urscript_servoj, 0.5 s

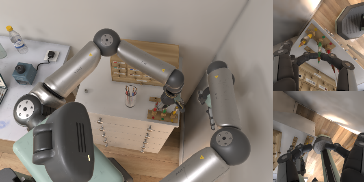R joints 120 14 -128 70 -75 36 -105, 636 -173 211, -2 -5 -100, -41 -91 5, 31, tips 0 -25 129, 23 102 130, 0 23 131, -23 102 129. L joints 110 3 -113 84 -68 20 155, 556 -28 131, 5 -2 -100, -96 28 -5, 2, tips 0 13 128, 23 -77 146, 0 -7 130, -23 -78 145. Torso joints 712. Base. Camera 86 -195 1125, 37 30 -88, 70 -71 5
servoj([2.0907, 0.2404, -2.2325, 1.2276, -1.3078, 0.6319, -1.8354]) # right
rq_move(192) # right
set_thumb([0.000, -0.025, 0.129]) # right
set_index([0.023, 0.102, 0.130]) # right
set_middle([0.000, 0.023, 0.131]) # right
set_ring([-0.023, 0.102, 0.129]) # right
servoj([1.9213, 0.0507, -1.9804, 1.4602, -1.1869, 0.3418, 2.7001]) # left
rq_move(251) # left
set_thumb([0.000, 0.013, 0.128]) # left
set_index([0.023, -0.077, 0.146]) # left
set_middle([0.000, -0.007, 0.130]) # left
set_ring([-0.023, -0.078, 0.145]) # left
set_torso([0.712])
set_base([0.000, 0.000, 0.0000])

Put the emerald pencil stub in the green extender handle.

servoj([2.0899, 0.2393, -2.2334, 1.2252, -1.3078, 0.6329, -1.8368]) # right
set_middle([0.000, 0.024, 0.131]) # right
set_ring([-0.023, 0.103, 0.129]) # right
servoj([1.9161, 0.0490, -1.9805, 1.4574, -1.1863, 0.3383, 2.6993]) # left
rq_move(255) # left
set_thumb([0.000, 0.007, 0.125]) # left
set_middle([0.000, 0.002, 0.125]) # left
set_base([0.000, 0.000, -0.0003])
